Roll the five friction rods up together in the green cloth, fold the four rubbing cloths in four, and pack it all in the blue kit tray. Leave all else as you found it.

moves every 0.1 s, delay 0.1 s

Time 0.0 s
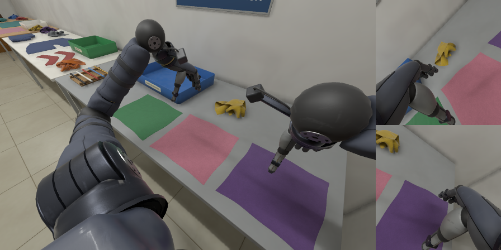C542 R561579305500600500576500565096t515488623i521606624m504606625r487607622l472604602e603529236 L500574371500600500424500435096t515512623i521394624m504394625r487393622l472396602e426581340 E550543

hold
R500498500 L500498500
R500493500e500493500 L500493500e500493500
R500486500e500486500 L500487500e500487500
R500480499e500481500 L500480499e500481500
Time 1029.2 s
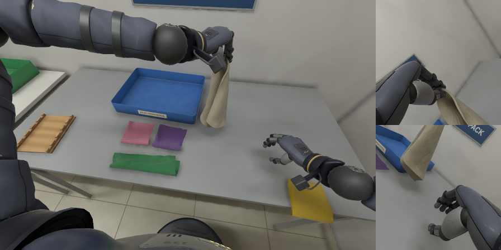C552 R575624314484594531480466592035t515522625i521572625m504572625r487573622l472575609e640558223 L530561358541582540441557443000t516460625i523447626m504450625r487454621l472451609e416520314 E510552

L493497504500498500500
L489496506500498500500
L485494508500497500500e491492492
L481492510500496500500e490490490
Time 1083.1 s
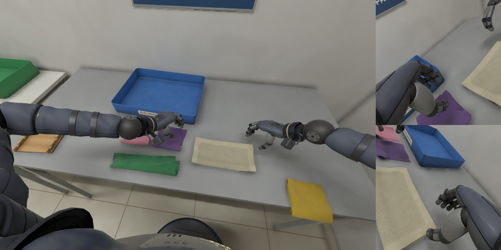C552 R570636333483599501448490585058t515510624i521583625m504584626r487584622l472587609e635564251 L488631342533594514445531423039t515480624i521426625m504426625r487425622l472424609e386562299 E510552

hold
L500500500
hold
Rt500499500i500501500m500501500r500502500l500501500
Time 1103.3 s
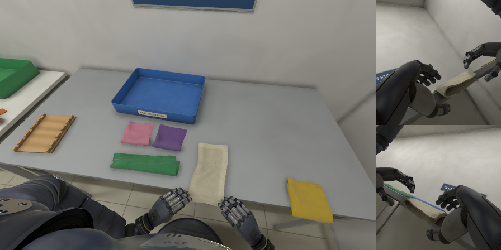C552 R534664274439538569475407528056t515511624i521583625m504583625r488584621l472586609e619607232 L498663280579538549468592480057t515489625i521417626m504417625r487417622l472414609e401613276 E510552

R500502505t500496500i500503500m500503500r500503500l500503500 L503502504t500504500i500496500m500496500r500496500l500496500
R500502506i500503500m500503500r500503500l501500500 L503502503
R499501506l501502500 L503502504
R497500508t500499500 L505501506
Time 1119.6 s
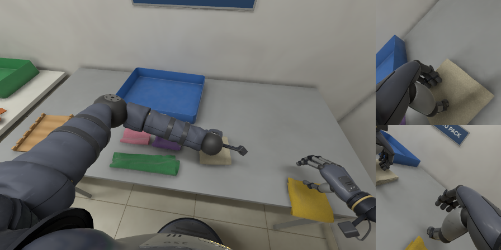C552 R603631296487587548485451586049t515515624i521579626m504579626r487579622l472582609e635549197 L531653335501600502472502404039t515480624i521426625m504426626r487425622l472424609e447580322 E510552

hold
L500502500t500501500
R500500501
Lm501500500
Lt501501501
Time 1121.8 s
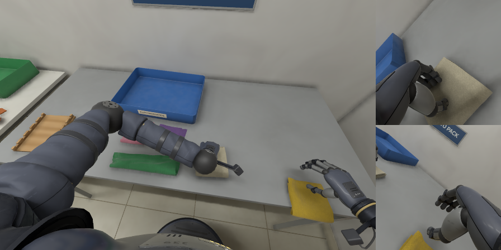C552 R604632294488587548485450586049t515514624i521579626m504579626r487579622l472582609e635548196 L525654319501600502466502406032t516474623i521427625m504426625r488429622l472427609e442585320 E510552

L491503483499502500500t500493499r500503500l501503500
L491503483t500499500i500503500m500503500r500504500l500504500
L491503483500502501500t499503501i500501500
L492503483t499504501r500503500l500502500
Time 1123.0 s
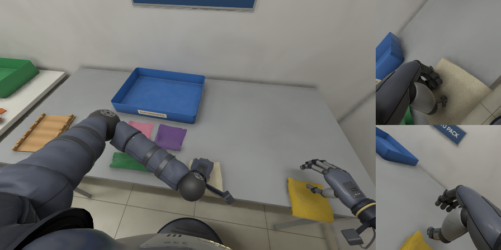C552 R604632294488587548485450586049t515514624i521579626m504579626r487579622l472582609e635548196 L517654301501600502460502408027t515472623i521430625m504429625r488435622l472433609e438590317 E510552

L495503490499502500500
L496503494m500502501
hold
hold
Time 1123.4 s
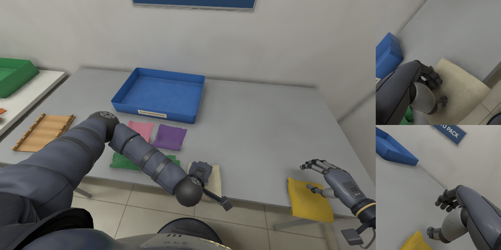C552 R604632294488587548485450586049t515514624i521579626m504579626r487579622l472582609e635548196 L516654298501600502459502409028t516473624i521430625m504429625r488435622l472433609e437591316 E510552

R501500499501500500500 L498502499500500500500
R503502495502501500500i500501500m500501500r500501500e499500495 L498497498504500499500
R506504489503502499500t500499500l500501500 L498491498508501497500l500501500
R508505485505503499500i500501500r500501500 L499487498512502494500r500501500
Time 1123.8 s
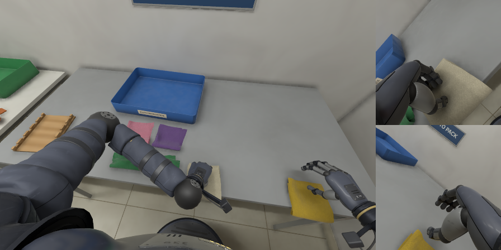C552 R606632292489585551486448584050t515514624i521579626m504580626r487580622l472582609e634549194 L516653298503600508458508410029t516474624i521430625m504430626r488435622l472433609e438591316 E510552

R509507482505504499500i500501500m500501500r500501500e500494502 L498485499515502493500t499501500e504501500
R508507483506504499500e502495506 L498486497516502492500t499502500i500499501m500499500r500498500l500498500
R507508484506503500500t500499500l501501500e503496509 L498489497516503492500t499504500i500498500m500497499r500493500l500494500e500510494
R507507486506502500500e504498511 L497491495516503492500t500507500i500494500m500493499r500489500l500488500e494517489
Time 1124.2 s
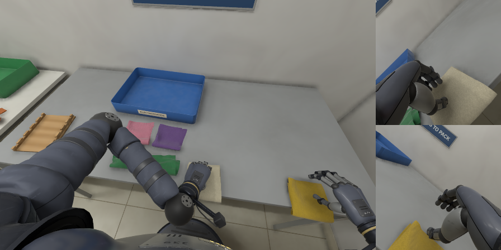C552 R610635285493581559491441580052t515513624i521580626m504581626r487581622l472583609e634546196 L516646298515594530457533416032t515477624i521429625m504429625r488433622l472431609e439593315 E510552

R505507486506502500500i500501500r500501500e505500513 L496492493516502491500t500504500i500497500m500497500r500493500l500493500e492520486
R504507486506503500500e505503514 L496494491516502491500t500505500i500495500m500495500r500493500l500493500e492521484
R504508486505503501500m500501500e505505515 L495496491516502492500t500504500e491521483
R505510485506502501500e505508515 L496498490516502491500t500504500i500497500m500497500r500496500l501496500e491521483
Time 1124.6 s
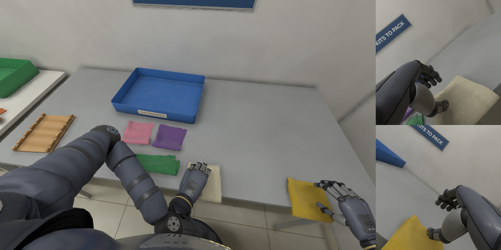C552 R612638279495575566494434575053t515513624i521581625m504581626r487582622l473583609e637547202 L514643295527582551460557428044t515483624i521423625m504423625r488423622l472421610e435602309 E510552

R504511483507502500500e505513517 L496500488516502491500t500503500i500497500m500497500r500497500l501497500e492521481
R502514479508503500500e505520521 L495503482515501491500t500503500i500497500e494524476
R501517475510503500500t500499500r500501500l500501500 L494506476515499491500t500503500i500496500m500496500r500497500l500497500e496529469
R501519474511503500500 L495510471515498492500e496532462
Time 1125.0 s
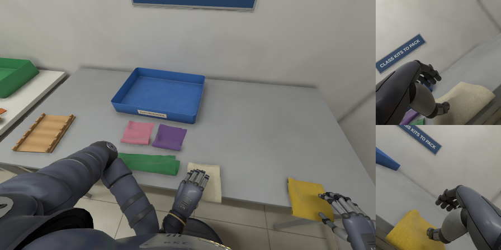C552 R613644270497566575497425566053t515513624i521581625m504581626r487582622l473584609e639556211 L513643288537564567469577444052t515486624i521420625m504420625r488420622l473417610e432613298 E510552

R501521475511503500500i500501500e498542520 L495514470514498492500t500504500i500497500m500497500r500496500l500497500e494530458
R500525480511502500500e494546515 L496519474511498493500e492526458
R500528485510502501500e490547509 L497524479507498496500t500503500i500497500m500497500r500497500l500498500e491521459
R500527491508502500500e488542506 L498528485503498498500i500498500e490516462
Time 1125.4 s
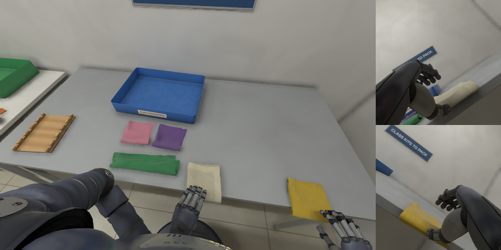C552 R614654262499553585500415553054t515512624i521582625m504581626r487582622l473584609e636575218 L511651277540548578478588457059t514490624i521416625m504416625r488416622l473414610e429624280 E510552

R500524494506502500500t500499500m500501500e488534502 L499529491501498499500t501502500l500498500e492512466
R500518497504501500500e490524500 L499524495r500499500e495508475
R500511498502500500500e494515498 L499516497e497505485
R500505500501500500500 L499508499
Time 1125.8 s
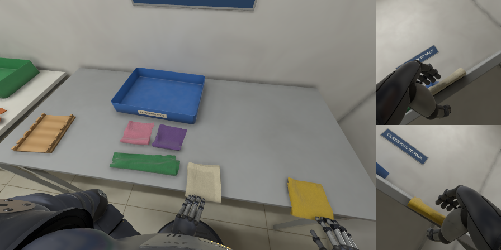C552 R614661260500547588500412547055t515511624i521582625m503582626r487582622l473584609e632586218 L511661274539547579479588458062t515492624i521415625m504415625r488414622l472412609e427628269 E510552

L500502500
L500500500500499501500
R500500500
L500500500500500500500
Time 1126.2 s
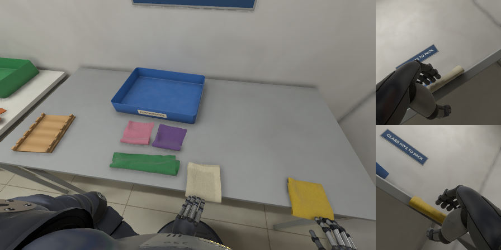C552 R614662260500547588501412547055t515511624i521582625m503582626r487582622l473584609e632587218 L511662274538547580479588458062t515492624i521415625m504415625r488414622l472412610e427629268 E510552

hold
R500500501t500499500i500501500m501501500r500501500l500501500 L500499502t500501500i500498500m500499500r500499500l500499500
R500500508500500499500 L504496508e496499499
R500499515t500498500i500502500m500502500r500502500l500502500 L508494514500501499500t500502500i500498500m500498500r500498500e493498498
R500499518 L509492517e492498498
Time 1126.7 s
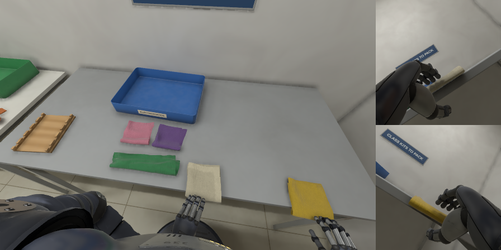C552 R614662262500547588500412547057t514511624i521583625m504583626r487583622l473585609e632587219 L512661277538547579479588458064t515493624i521414625m504414625r487413622l473412609e426628268 E510552

R500499518 L509492517t499500500i500501500m501500500r500500499e493499498
R499499516 L507494516t500499500i500501500r500501500
R499499514t501501500i500499500m500499500r500499500l500499500 L506496514r500502500l500501500
R500499514 L505497513t500494500i500503500m500501500
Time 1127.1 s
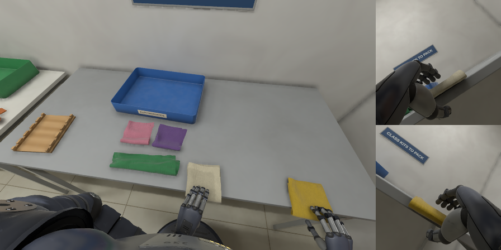C552 R614661269500547588500412547059t515510624i521584625m504584626r487584622l473587609e633586220 L515658284539547579479588458064t515493624i521414625m504414625r487413621l473412610e424627269 E510552

R500499514t500503500i500497500m500497500r500497500l500497500 L505498511t500496500i500504500m500504500r500503500l500501499
R500498508t500506500m500498500 L503498507t500495500i500503500m500502500l499500499
R500497501t500503500i500497500m500497500r500497500l500497500 Li500503500m500503500r500503500l499496499
R500496498t500503500r500497500l500497500 L499499499m500501500r500504500l499501498
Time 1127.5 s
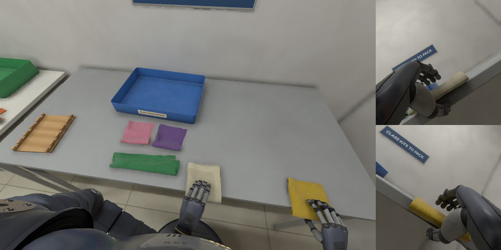C552 R614661274500547588500412547052t515514624i521581626m504582626r487582622l473583609e633585221 L517657287539547579479588458056t515488624i521418625m504416625r488416622l473418611e424627270 E510552

R500496498t500508499i500495499m500496499r500494500l500494500 Lt500492499i500505500m500503500r500506500l499504498
R500496498t499500500i500499500m500498500 L499499499t500496500m500505500l500500499
R500496499t500505500i500496500m500497500r500495500l500495500 L499499499t500496500i500505500r500505500l500502499
R499497498t500502500m500497500 Lt500498500i500504500m500505500r500504500l500504500
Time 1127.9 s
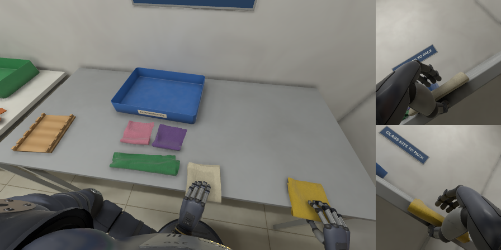C552 R614659273500547588500412547046t515517624i521578625m504578625r487576622l473577609e634583220 L517657287539547579479588458046t515482624i521422625m504421625r488422622l473418609e424627270 E510552

R499498498t500504500i500495500m500495500r500495500l500496500 L499500498t500497500i500505500m500505500r500505500l500504500
R500499498t500504500i500495500m500495500l500497500 Lt500497500i500504500m500504500r500504500l500505500
R500499498i500495500m500495500r500495500l500495500 L499501498t500497500i500505500m499504500r500505500l500505500
R500499497t500504500i500495500m500495500 L499501498t500497500i500504500m499504500
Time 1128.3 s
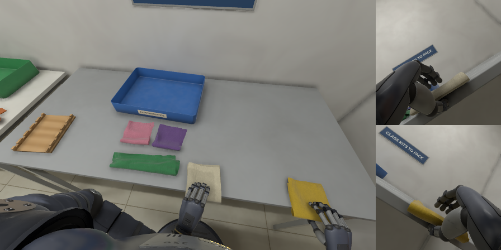C552 R614658272500547588500412547035t515522624i521572625m504573625r487571622l472573609e634583220 L517657287539547579479588458037t515479624i521428625m504426625r488428622l473425609e424627270 E510552

R500499497t500504500i500495500m500495500r500495500l500495500 Lt500497500i500505500m500504500r500504500l500505500
Rt500504500i500495500m500495500 L499501499t500497500m500504500r500503500
R499500498t500504500i500495500m500495500r500496500l500496500 L499501498t500496500i500504500m500504500r500504500l500505500
R499501498t500504500m500496500 L499501498m500504500
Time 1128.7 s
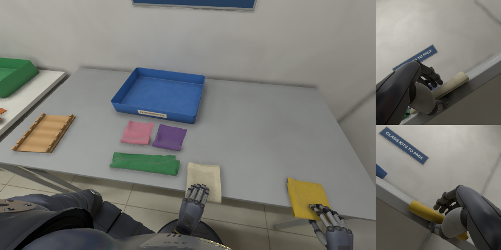C552 R614658271500547588500412547024t515526624i521565625m504566625r487565622l472567609e634583220 L516657286539547579479588458028t515476624i521434625m504431625r488433622l473430609e424627269 E510552

R500501498t500504500i500496500m500495500r500496500l500496500 L499501499t500496500i500504500m500505500r500504500l500504500
R500501498t500504500 L499502499t500496500m500504500
Ri500499500m500499500r500494500l500494500 Lt500496500
R499500499t500509498i500495499m500498499r500494500l500494500 L500501499t500497499i500503499r500505500l500506500
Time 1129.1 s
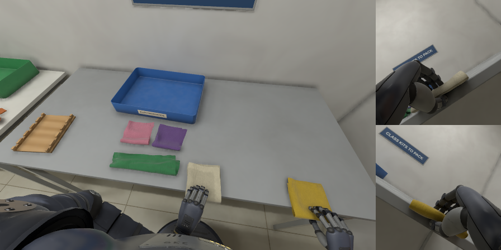C552 R614659270500547588500412547015t515531624i521561625m504561625r487561622l472563609e634583219 L516658285539547579479588458019t515471624i521437625m504436625r488437622l472435609e424627269 E510552

Rt501516495i499491497m500495498 L500500499t500489497i500507498m500503499r500506500
Rt502518494i499490497m500494498 Lt501483495i500511497m500505498
R500500500i499492498r500498500l500498500 Lt501484495m500505498l500502500
Rt501512495i500492497m500497499 Lt501487496i499510497m500505499r500503500
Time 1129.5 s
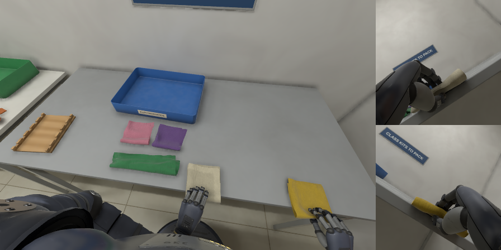C552 R613659270500547588500412547001t516541622i521557625m504557624r487556622l472557609e634583219 L516658285539547579479588458009t516463622i521440625m504438625r487441622l472440609e424627269 E510552

Ri500491497m500496499r500498500l500498500 Ll500502500
Ri500490497 Lt501487495i499511496m501506498r500503499
Rt501512495 Lm501506498r500504499l500502500
Rm501496499r501498500l501499500
Rt501513495 Lm500506498
R500499500499500500500i499490496m500495498r500497499l500499500 L500500500
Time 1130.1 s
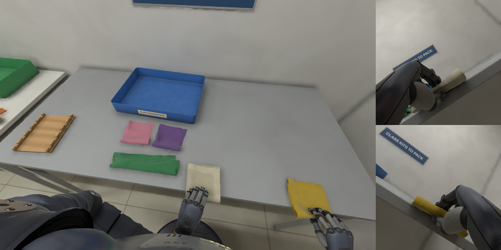C552 R613659270500547589500411547001t516541622i521557625m504556625r488554622l473555609e634583219 L516658285540547579479588458008t516462622i520440625m504439625r487443623l472443609e424627269 E510552

R500493501t501514495l500499500 L500494501499499500500i500512497
R500485502 L500487502
R500477504 L499479504500498500500t501487495i500512496l500501500
R499472507i499489496 L499474507500498500500t501486495m501507498r500503499e496496508
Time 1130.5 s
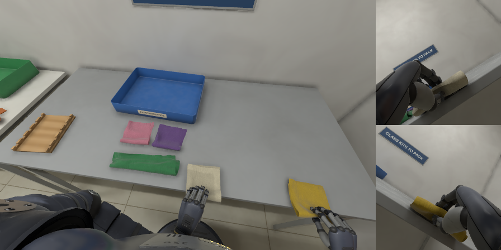C552 R613653271500548588500412548000t516541622i521557625m504556624r487552621l473554609e636577218 L516652286538547579480588457007t516462622i521441626m504439625r487444622l472444609e422627269 E510552

R497471510499500500500 L498473510499499500500e494494511
R494472513497500501500l500499500 L498474512498500500500e492493511
R490475515497500501500 L497476514498500500500t501485495i499512496l500501500e491492511
R487477517497500501500 L496477515498500499500
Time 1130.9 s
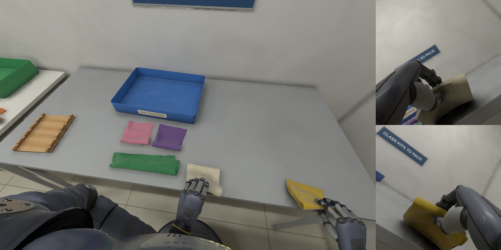C552 R611641276500551586501414551000t515541623i521557625m503556624r487551621l472553609e638565215 L515641291537550579480587455007t516462622i521441626m504440626r487446622l472445609e419624274 E510552

R486480518497500501500 L495479516498500499500m500507497
R485481519497500501500 L495481516498500499500r501502500
R484483519497500501500 L495483516498500499500
R484483520497500500500 L494483517498500499500
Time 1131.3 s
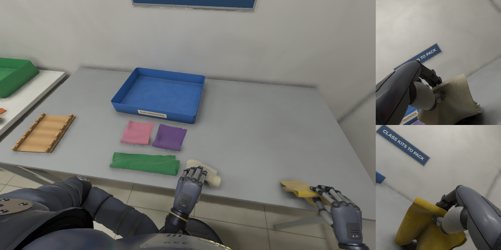C552 R604633284500555584502416555000t515541623i521557625m503556624r487551621l472553609e639559213 L513633298538552577481585452007t516462623i521441626m504440626r487446622l472445609e415620278 E510552

R484484520497500500500 L494484517498500500500
R483484520498500501500 L494484517498500500500e491488513
R483484520498500501500 L493484517497500500500
R483485520498500501500 L493485517497500499500
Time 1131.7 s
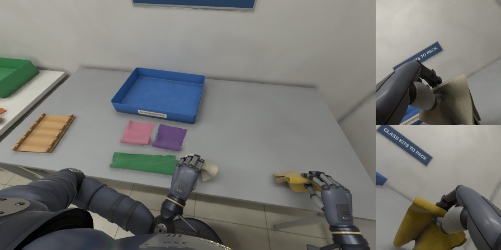C552 R597626293500558581503419558000t515541623i521557625m503556624r487551621l472553609e639557213 L510626305538555574481583448007t516462623i521441626m504440626r488447622l472445609e410615283 E510552

R482485520498500501500 L493485516497499499500
R482486520498500501500 L493485516498499500500
R482486520 L492486517498500500500t501484494
R482486520498500501500 L492487517497500500500
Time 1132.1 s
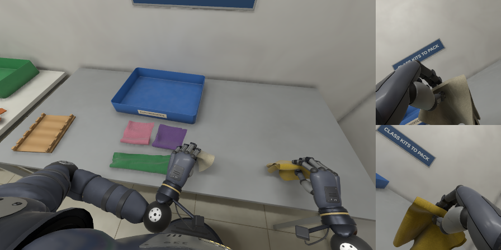C552 R589620302499560580504420560000t515541623i521557625m503556624r487551621l472553609e639559215 L507620312538557572482581445007t516463623i521442626m504440626r488447622l472445609e406610286 E510552

R481487520 L492487517497499500500
R481487520498500501500 L491487516498499499500e490485510
R480488520498500501500 L491488516498500499500m500507497
R480488520498500501500 L491488517497500500500l500501500
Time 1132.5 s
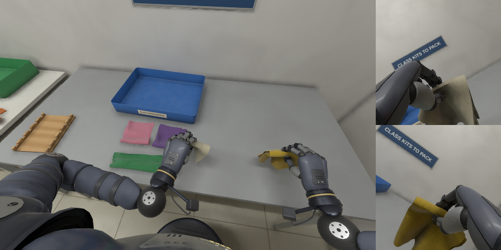C552 R581615311498563578505422563000t515541623i521557625m503556624r487551621l472553609e639563220 L503614320538560570483579442007t516463623i521442626m504440626r488447622l472445609e401604290 E510552

R480489520498500501500 L491489517497499500500i499512495
R480490520 L491489516498499500500
R480490520498500501500e497514525 L490490516498500500500
R479490521498500501500 L490490517497500499500i499512496
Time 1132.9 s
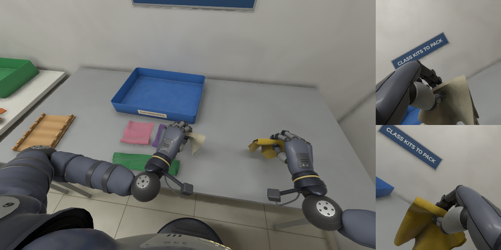C552 R572610319497565576506424565000t515541623i521557625m503556624r487551621l472553609e638570229 L499610327538563568483577438007t515463623i521442626m504440626r488447622l472446609e396597292 E510552

R479491521498500500500 L489492517
R479493520498500500500 L489492516498500500500
R479493520498500501500 L489493516497499500500
R478494520 L489493516497499500500r500502499
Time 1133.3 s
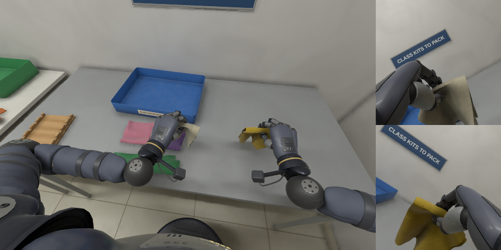C552 R563607328496568574506427568000t515541623i521557625m503556624r487551621l472553609e635577241 L494606334538566565484574435007t515463623i521442626m504440626r488447622l472446609e391590292 E510552

R478495520499500501500 L489495516498500500500m500507497
R479495519498500501500e487509530 L489496516498500500500e490483500
R483496515e489505525 L491497512
R489498509499500500500 L495498507499500500500
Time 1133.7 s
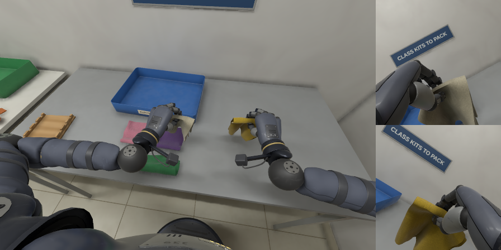C552 R554605336496569572507428569000t515541623i521557625m503556624r487551621l472553609e629582253 L490605340538568564484572433007t515463623i521442626m503441625r487447622l472446609e387584291 E510552

R495500504 L498499503499500500500
hold
hold
hold
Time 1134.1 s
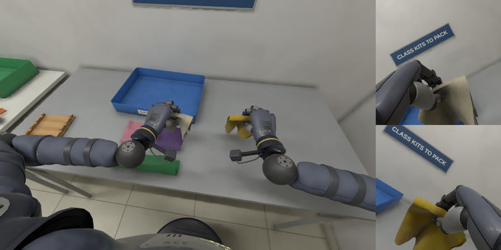C552 R552605337496570572507429570000t515541623i521557625m503556624r487551621l472553609e628582256 L489605341537568563484572432007t515463623i521442626m503441625r487447622l472446609e386583291 E510552

hold
hold
hold
hold
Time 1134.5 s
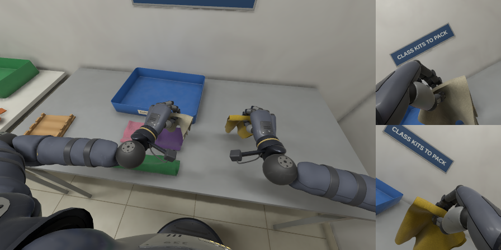C552 R552605337496570572507429570000t515541623i521557625m503556624r487551621l472553609e628582255 L489605341538568563484572432007t515463623i521442626m503441625r487447622l472446609e386583291 E510552

hold
B500500501
B500500506
B500500514
